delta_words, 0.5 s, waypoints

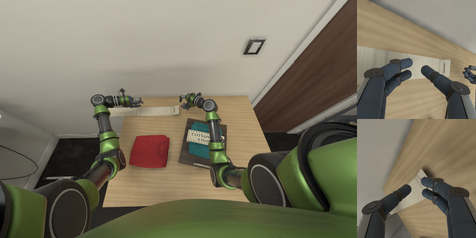R 27 672 540, -49 77 42, 58 64 -50, 17, tips 0 -18 146, 12 16 147, -12 16 147. L -266 665 533, 52 73 43, 81 -59 1, 15, tips 0 16 146, 12 -15 146, -12 -15 146. Base. Camera 766, 0 85 52, 100 0 0

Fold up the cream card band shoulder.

R left 7 down 62 away 2 tipaway 0 open 1t500500500i500500500m500500500 L left 1 down 70 away 2 ccw 1 close 1t500500499i500500500m500500500 B500500500
